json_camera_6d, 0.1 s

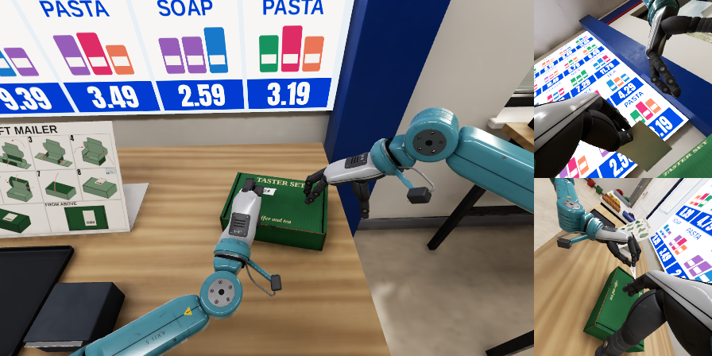R 144 57 543, 0 72 70, -93 -26 27, 96, tips 15 -12 123, 21 104 125, 4 106 125. L -21 34 570, 16 -32 94, -7 94 33, 0, tips 16 -42 123, 21 -53 125, 4 -52 124. Base. Head -13 44. Camera 612, 0 -72 -69
{"right": {"position": [0.144, 0.057, 0.543], "rotation": [-0.371, 0.645, -0.668, -0.929, -0.260, 0.265], "gripper": 0.096, "thumb": [0.015, -0.012, 0.123], "index": [0.021, 0.104, 0.125], "middle": [0.004, 0.106, 0.125]}, "left": {"position": [-0.021, 0.034, 0.570], "rotation": [0.985, 0.122, -0.123, -0.075, 0.941, 0.331], "gripper": 0.000, "thumb": [0.016, -0.042, 0.123], "index": [0.021, -0.053, 0.125], "middle": [0.004, -0.052, 0.124]}, "base": [0.000, 0.000, 0.000], "head": [-0.232, 0.767]}

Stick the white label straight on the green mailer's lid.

{"right": {"position": [0.143, 0.057, 0.542], "rotation": [-0.371, 0.645, -0.668, -0.929, -0.259, 0.266], "gripper": 0.096, "thumb": [0.015, -0.013, 0.123], "index": [0.021, 0.106, 0.124], "middle": [0.004, 0.106, 0.125]}, "left": {"position": [-0.022, 0.035, 0.569], "rotation": [0.985, 0.121, -0.123, -0.074, 0.941, 0.331], "gripper": 0.000, "thumb": [0.017, -0.057, 0.117], "index": [0.020, -0.042, 0.120], "middle": [0.004, -0.046, 0.121]}, "base": [0.013, -0.039, -0.015], "head": [-0.231, 0.767]}
